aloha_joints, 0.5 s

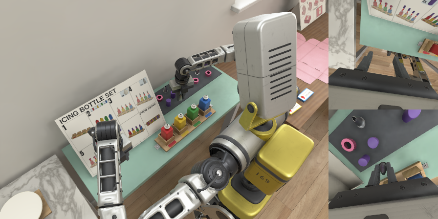R joints 87 31 -91 98 -93 87 -90, 447 -100 66, 0 0 -100, -39 -92 0, 18. L joints 113 87 -93 122 101 -106 34, 320 370 193, 1 0 -100, -5 -100 0, 57. Torso joints 412. Base. Camera -37 497 947, 43 -43 -79, -70 -71 0
[1.967, 1.510, -1.624, 2.121, 1.766, -1.843, 0.589, 0.52, 1.513, 0.534, -1.596, 1.703, -1.632, 1.524, -1.567, 0.17, 0.412, 0.000, 0.000, 0.000]

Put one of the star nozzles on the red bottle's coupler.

[1.967, 1.511, -1.624, 2.121, 1.766, -1.843, 0.589, 0.52, 1.601, 0.272, -1.521, 1.722, -1.534, 1.625, -1.285, 0.00, 0.412, 0.000, 0.000, 0.000]
